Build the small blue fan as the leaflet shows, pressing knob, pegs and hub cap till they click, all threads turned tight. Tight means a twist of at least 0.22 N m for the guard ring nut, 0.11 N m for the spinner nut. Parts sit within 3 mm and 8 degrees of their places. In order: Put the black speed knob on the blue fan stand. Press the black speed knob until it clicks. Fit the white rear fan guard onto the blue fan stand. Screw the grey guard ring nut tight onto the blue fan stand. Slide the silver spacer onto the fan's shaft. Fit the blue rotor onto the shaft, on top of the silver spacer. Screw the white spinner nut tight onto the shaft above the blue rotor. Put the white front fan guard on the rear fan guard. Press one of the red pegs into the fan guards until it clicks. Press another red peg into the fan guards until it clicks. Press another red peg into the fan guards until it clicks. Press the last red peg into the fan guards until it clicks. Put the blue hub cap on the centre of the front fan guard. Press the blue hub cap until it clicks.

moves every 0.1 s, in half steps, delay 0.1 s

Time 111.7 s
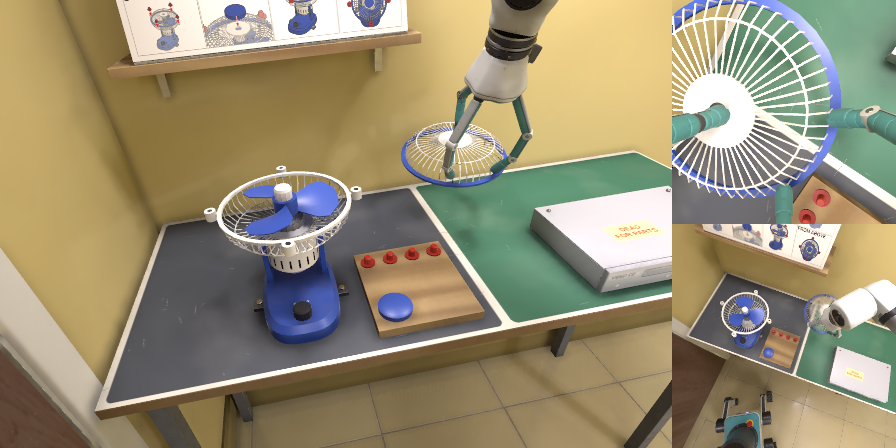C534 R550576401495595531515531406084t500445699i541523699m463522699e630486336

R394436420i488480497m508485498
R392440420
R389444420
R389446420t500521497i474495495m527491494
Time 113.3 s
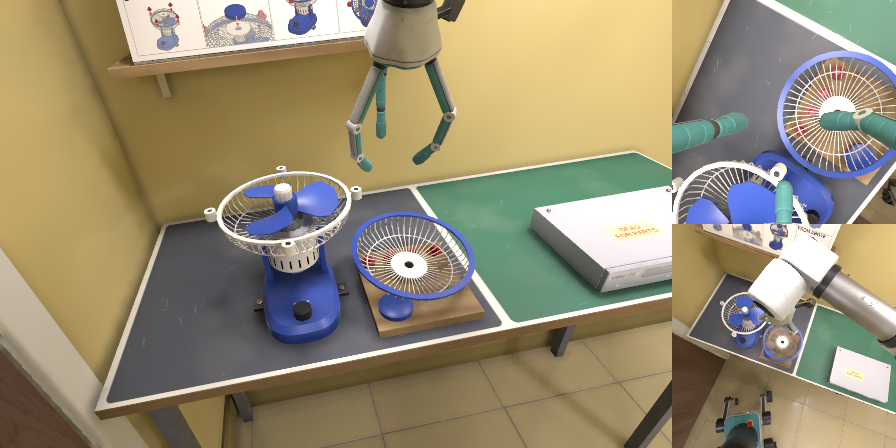C534 R514557376494595530515530406069t500459699i536520700m465521699e607485348

hold
hold
hold
hold
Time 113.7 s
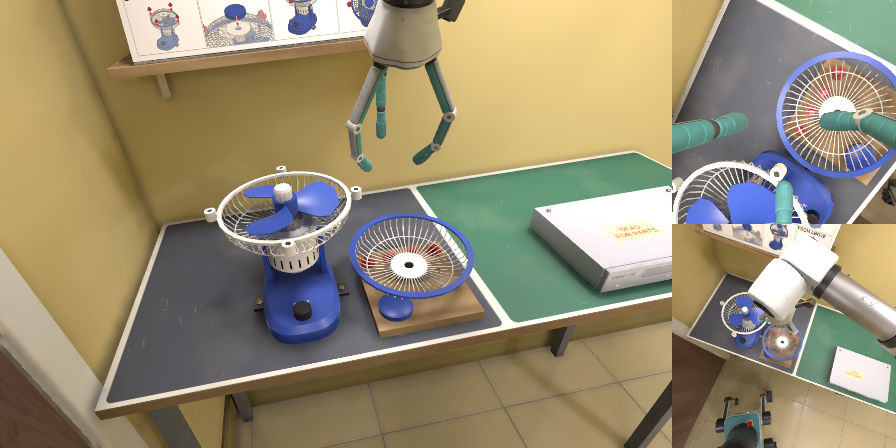C534 R514557376495595530515530406069t500459699i536520700m465521699e607485348

R509504487502490508500t500503500i497499500m503498500
R519510475501480517500t500509500i492496500m508495500
R534518464501470526500t500512500i489494500m510494500
R540522459501466530500t500512500i489494500m510494500
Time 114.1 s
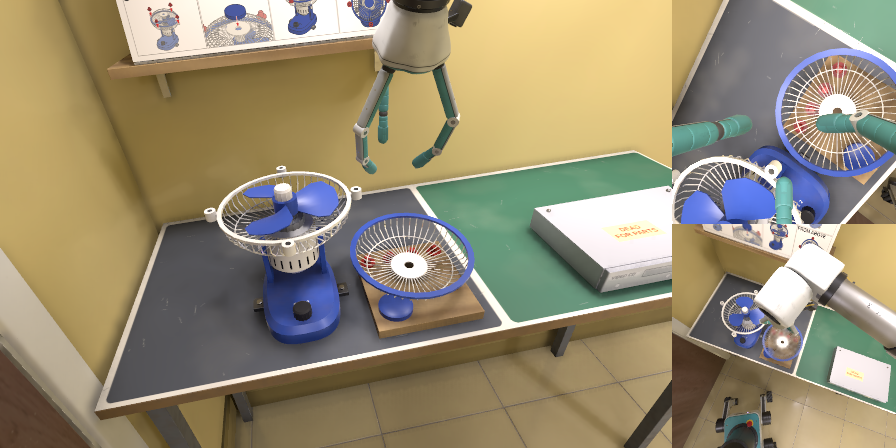C534 R515558374488595530519532407057t500465699i531518700m470517699e611485346

R545528455500466533500t500512500i489494500m510494500
R545534450501466535500t500511500i490494500m510494500
R550540446503468539500t500504499i494496498m506497498
R552546442505470539500t500501500i499499500m501500500
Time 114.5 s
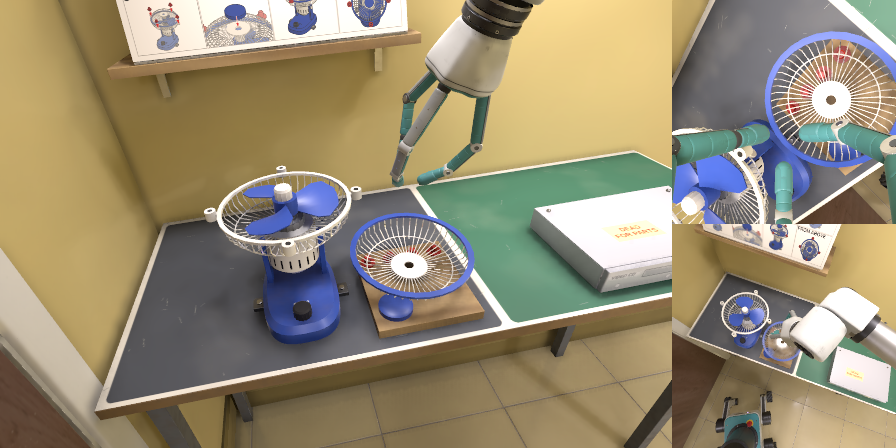C534 R521563367466591526530536412027t500480699i517510700m483510699e630485336

R557554438509474542500t500501500i498499500m502499500
R560560434511476543500t500509498i489494497m511494497
R562566433515482542500t500501500i499500500m501499500
R558566435519486540500t500502499i497498499m503498499
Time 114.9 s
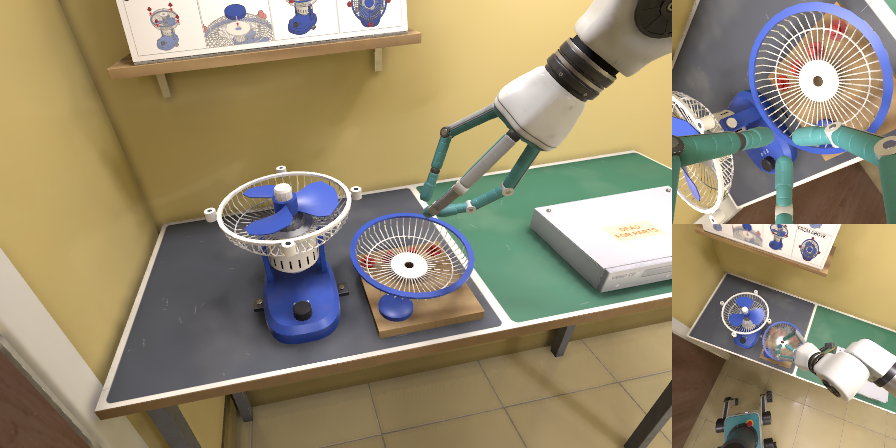C534 R528572358443579522534547418013t500485698i510506697m490506697e647481321

R555570439527492538500t500497502i505503502m495503502
R553576444534496535500
R546576443542502533500
R537574447547506529500
